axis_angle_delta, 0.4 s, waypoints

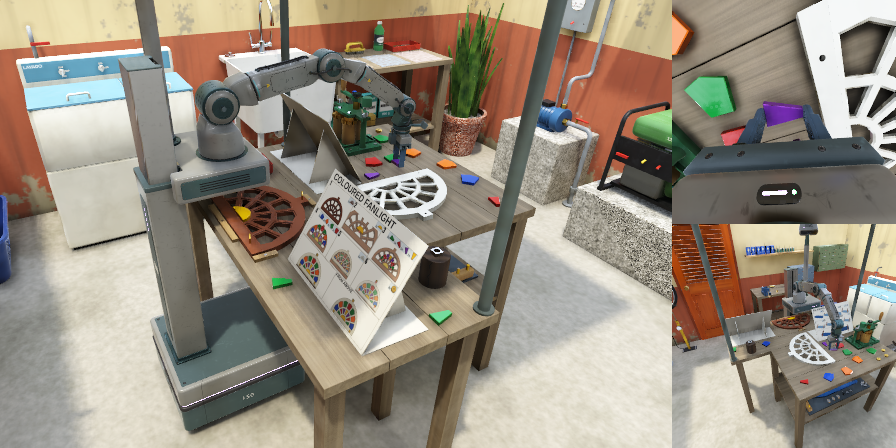R 743 -54 49, 1 0 -100, -28 -96 0, 53. Base. Camera -395 -1469 870, 44 73 -53, 86 -51 3

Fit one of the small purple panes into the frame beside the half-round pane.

position: -3.2 -1.6 7.0; rotation: 0.00 -0.01 -1.00 24.9; gripper: 4.2
base: 0.0 0.0 0.0
